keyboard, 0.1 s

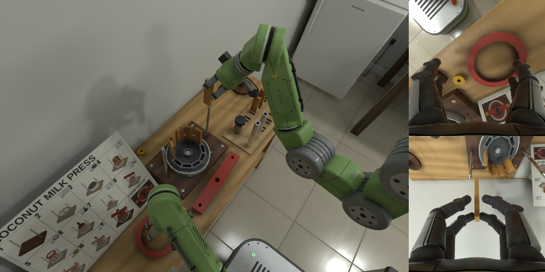R 58 564 537, -39 86 32, -62 1 -79, 18, tips 18 -17 147, 18 17 147, -18 10 144, -18 -10 144. L -66 865 190, 0 100 0, -96 0 -28, 126, tips 18 74 147, 18 -74 146, -18 -74 147, -18 74 146. Base. Camera 928, 4 84 54, 100 -5 0

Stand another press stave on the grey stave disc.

R> a14 f6 s20
